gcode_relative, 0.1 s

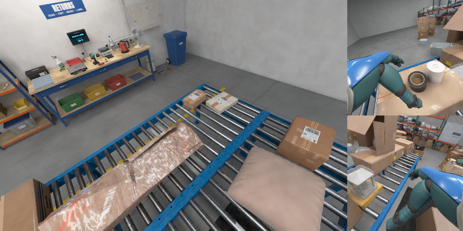R 555 -282 1299, 34 33 -88, 71 -71 0, 96, tips 15 -26 115, 21 119 116, 4 120 117. L 559 205 1372, 41 -33 -85, -73 -68 -8, 96, tips 15 17 120, 21 -111 122, 4 -111 123. Base. Camera -1761 -580 2012, -72 -7 -69, 0 99 -10

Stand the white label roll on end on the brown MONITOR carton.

T2 G91 G1 X0.0 Y0.0 Z0.0 A0.0 B0.0 C0.0 S95.4
